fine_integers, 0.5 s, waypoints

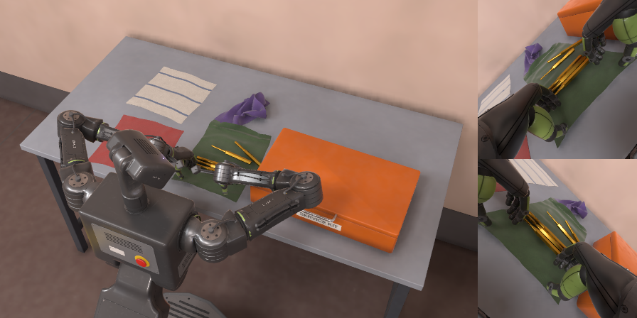R 424 -72 30, 0 3 -100, 98 21 0, 36, tips 15 21 124, 21 73 125, 4 72 126, -12 73 121, -27 75 109. L 427 95 29, -1 -5 -100, -95 30 0, 36, tips 15 -21 124, 21 -73 125, 4 -72 125, -12 -73 122, -28 -75 109. Base. Camera -691 -660 1562, 61 29 -74, 41 -91 -2
42404,-7243,2994,-19573,-24278,-350,3626,1547,2103,12432,2093,7251,12548,401,7206,12553,-1245,7279,12138,-2738,7494,10931,42707,9530,2882,18388,-24979,510,3642,1467,-2113,12434,2059,-7265,12522,412,-7246,12515,-1209,-7325,12182,-2788,-7515,10931,0,0,0

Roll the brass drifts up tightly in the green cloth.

42527,-7328,1676,-19569,-24269,-362,3621,1541,2112,12432,2090,7247,12550,404,7211,12550,-1244,7334,12118,-2727,7422,10937,42937,9421,1585,18387,-24983,514,3687,1480,-2079,12440,2056,-7285,12525,415,-7266,12520,-1212,-7315,12184,-2783,-7499,10931,5,0,0
